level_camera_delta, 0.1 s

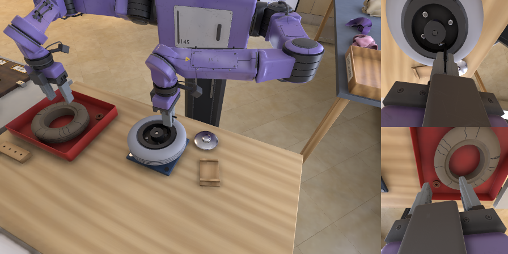R -429 466 563, 0 100 0, -98 0 21, 56. L -62 498 488, 0 100 0, 33 0 94, 8. Base. Camera 637, 1 73 68, 100 -2 0

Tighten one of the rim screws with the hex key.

R500500500 L500493500500500500492 B500500500
